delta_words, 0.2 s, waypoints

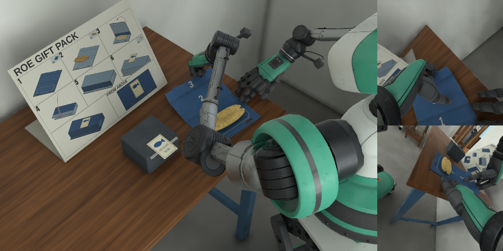R 243 1160 1096, -13 99 -6, -84 -15 -52, 29, tips 55 104 74, 26 142 99, 16 154 100, -18 144 98, -40 123 85. L 56 1101 1106, 9 99 -11, 66 -14 -74, 59, tips 15 3 125, 13 -88 128, 5 -53 82, -10 -40 66, -21 -39 60. Base. Camera 1953, 0 77 64, 100 1 0

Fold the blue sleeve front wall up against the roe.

R right 6 down 15 near 2 tipaway 2 ccw 1 tipright 4 close 15t500500500i500501498m502470523r500500500 L right 4 down 3 near 3 tipaway 0 open 1t500501500i502497500m501503499r500500500l500500500 B500500500
